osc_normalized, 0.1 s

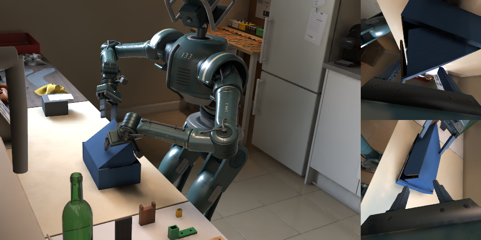R 376 -80 927, 26 62 -74, 73 37 57, 61. L 402 102 896, -10 -73 -68, 99 -5 -9, 91. Base. Camera 954 1457 1602, -47 -80 -38, -87 48 6

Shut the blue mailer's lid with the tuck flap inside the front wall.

[0.000, 0.000, 0.000, 0.000, 0.000, 0.000, -0.11, 0.008, 0.001, 0.000, 0.002, 0.006, 0.001, -0.61, 0.000, 0.000, 0.000]
